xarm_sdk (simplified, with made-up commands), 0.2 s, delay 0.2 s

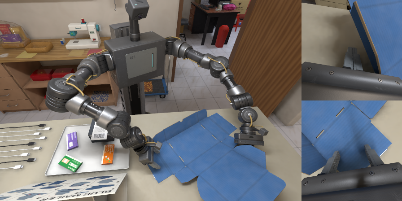R 633 -189 858, 27 44 -86, 85 -52 0, 65. L 859 176 870, 66 -48 -57, -59 -81 0, 0. Base. Camera 905 -374 1544, -64 36 -68, 50 87 -1
right.set_servo_cartesian([633.4, -188.5, 858.4, -179.8, -30.9, 58.3])
right.set_gripper_position(506)
left.set_servo_cartesian([858.8, 175.6, 869.9, -180.0, -54.9, -35.9])
left.set_gripper_position(0)
base.move(0.0, 0.0, 0.0)

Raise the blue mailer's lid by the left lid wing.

right.set_servo_cartesian([634.5, -186.1, 848.1, -179.9, -30.9, 58.5])
right.set_gripper_position(507)
left.set_servo_cartesian([853.3, 147.4, 892.4, -179.8, -54.9, -35.9])
left.set_gripper_position(37)
